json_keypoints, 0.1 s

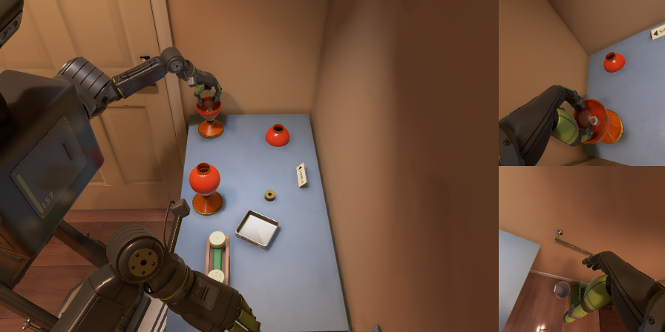R 497 -154 389, 0 0 -100, 100 0 0, 96, tips 15 -12 123, 21 106 124, 4 106 125, -13 107 122, -28 104 102. L 154 654 147, -2 0 -100, -69 -72 1, 38, tips 15 -20 124, 23 -74 125, 6 -74 125, -10 -40 59, -22 -40 53. Base. Camera 609 -373 1054, -18 63 -75, 96 29 1
{"right": {"points": [497.2, -153.9, 509.0, 439.1, -154.1, 389.1, 555.1, -154.1, 389.0], "thumb": [15.0, -12.0, 123.1], "index": [21.1, 105.6, 124.2], "middle": [4.0, 106.3, 125.3], "ring": [-12.5, 106.7, 121.6], "little": [-28.1, 104.4, 102.2]}, "left": {"points": [155.7, 653.9, 267.2, 133.6, 632.7, 147.6, 174.1, 674.8, 146.9], "thumb": [15.4, -20.1, 124.2], "index": [23.3, -73.6, 125.1], "middle": [6.0, -73.5, 124.9], "ring": [-9.9, -39.7, 58.7], "little": [-22.1, -40.3, 53.2]}, "base": [0.0, 0.0, 0.000]}

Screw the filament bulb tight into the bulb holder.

{"right": {"points": [497.3, -154.6, 508.8, 439.1, -154.5, 388.9, 555.1, -154.4, 388.7]}, "left": {"points": [156.3, 654.0, 268.2, 146.2, 624.8, 148.2, 164.2, 684.1, 148.3], "thumb": [15.4, -18.0, 124.1], "index": [23.5, -75.3, 125.1], "middle": [6.0, -75.3, 124.9], "ring": [-9.9, -39.7, 62.7], "little": [-21.0, -39.3, 57.7]}}
